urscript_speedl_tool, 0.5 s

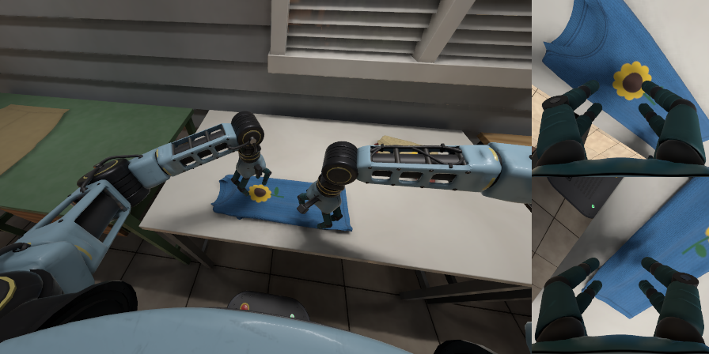R 149 487 241, 0 100 0, -59 0 81, 54, tips 18 -35 131, 19 35 131, -19 35 131, -19 -35 131. L -46 486 348, -1 100 0, 79 0 61, 55, tips 18 36 131, 19 -36 131, -19 -35 131, -19 35 131. Base. Head 8 52. Camera 577, 0 79 61, 100 0 0

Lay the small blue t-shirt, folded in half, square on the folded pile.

speedl(in_tool([0.055, 0.075, 0.015, 0.01, 0.02, -0.63]), a=5) # right
rq_move(131) # right
set_thumb([0.000, 0.000, 0.000]) # right
set_index([0.000, 0.000, 0.000]) # right
set_middle([0.000, 0.000, 0.000]) # right
set_ring([0.000, 0.000, 0.000]) # right
speedl(in_tool([-0.015, 0.102, 0.015, 0.01, -0.01, 0.62]), a=5) # left
rq_move(129) # left
set_thumb([0.000, 0.000, 0.000]) # left
set_index([0.000, 0.000, 0.000]) # left
set_middle([0.000, 0.000, 0.000]) # left
set_ring([0.000, 0.000, 0.000]) # left
set_base([0.000, 0.000, 0.000])
set_head([0.00, 0.00])
